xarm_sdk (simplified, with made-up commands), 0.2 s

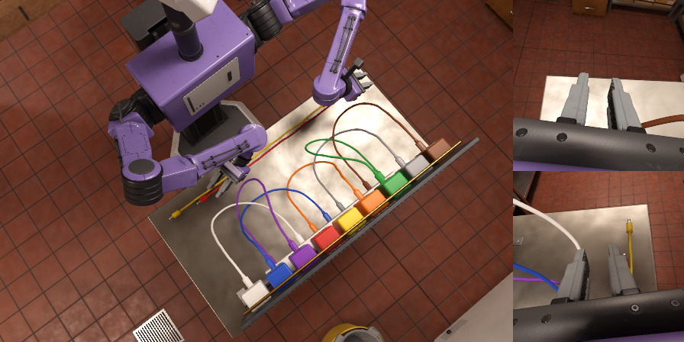R 359 -185 175, 12 -80 -59, -99 -12 -3, 26. L 391 410 172, 15 81 -57, 98 -18 1, 26. Base. Camera 593 -210 1345, -17 13 -98, 64 77 -1
right.set_servo_cartesian([359.4, -184.7, 174.7, -176.7, -53.4, -85.5])
right.set_gripper_position(238)
left.set_servo_cartesian([390.5, 410.1, 172.0, 179.5, -55.2, 80.1])
left.set_gripper_position(238)
base.move(0.0, 0.0, 0.0)

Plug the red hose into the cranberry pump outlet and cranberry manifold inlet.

right.set_servo_cartesian([336.5, -210.7, 124.3, -180.2, -55.0, -90.2])
left.set_servo_cartesian([368.1, 405.0, 123.9, 180.7, -55.0, 85.6])
base.move(0.1, 0.0, 0.0)
